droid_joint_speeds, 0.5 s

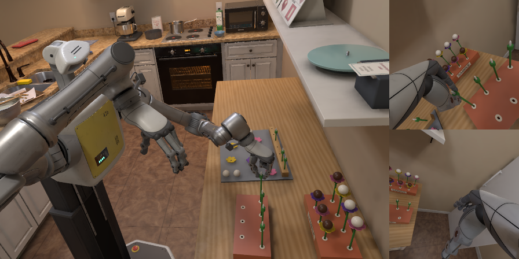R joints 111 76 -64 120 -88 103 -95, 464 -199 1348, 0 0 -100, 95 -32 0, 104, tips 9 -10 133, 25 112 135, 7 113 135, -11 113 131. L joints 38 34 -35 112 28 -88 47, 668 166 996, 0 -3 -100, -99 12 0, 3, tips 16 -36 134, 17 -62 135, 7 -48 68, -11 -47 60. Torso joints 800. Base. Camera 754 -713 1776, -31 79 -53, 95 30 -11

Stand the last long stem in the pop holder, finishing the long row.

[0.00, 0.00, 0.00, 0.00, 0.00, 0.00, 0.00, 0.00, 0.000, 0.000, 0.000, 0.000, 0.000, 0.000, 0.000, 0.000, 0.000, 0.000, 0.000, 0.000, -0.05, -0.01, -0.03, -0.04, -0.05, 0.07, -0.01, 1.00, 0.000, 0.000, 0.000, 0.000, 0.000, 0.000, 0.000, 0.000, 0.000, 0.000, 0.000, 0.000, 0.000, 0.000, 0.000, 0.000]
